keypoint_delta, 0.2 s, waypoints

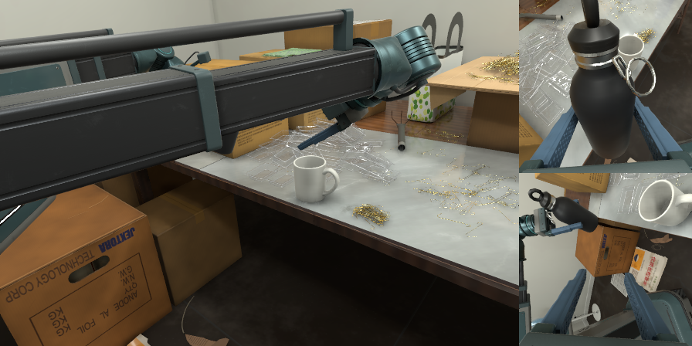R 50 213 629, -65 56 51, 48 83 -29, 56. L -98 257 863, 67 74 -5, -8 1 -100, 70. Camera 441, -4 43 90, 100 9 0

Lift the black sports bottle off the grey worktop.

R505501503500500500500500499 L524507480470517502485517472
